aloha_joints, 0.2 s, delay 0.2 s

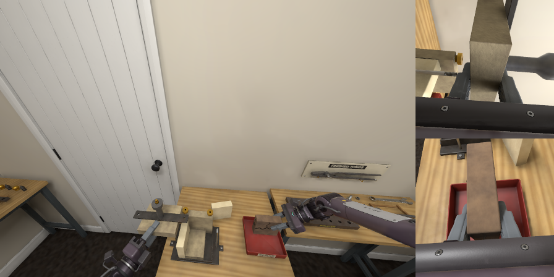R joints 65 66 -105 68 -32 51 -155, 475 -353 132, 14 75 -65, 98 -18 0, 32. L joints 34 62 -105 105 60 6 -37, 465 165 223, 86 -52 0, 0 0 100, 32. Torso joints 902. Base. Camera 147 -10 817, 86 -9 -51, -10 -99 0
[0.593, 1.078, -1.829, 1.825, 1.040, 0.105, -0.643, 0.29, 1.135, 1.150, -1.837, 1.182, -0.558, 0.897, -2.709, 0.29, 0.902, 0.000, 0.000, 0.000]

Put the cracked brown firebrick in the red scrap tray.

[0.588, 1.073, -1.828, 1.819, 1.055, 0.116, -0.644, 0.13, 1.024, 1.055, -1.825, 1.044, -0.462, 0.935, -2.704, 0.13, 0.902, 0.000, 0.000, 0.000]
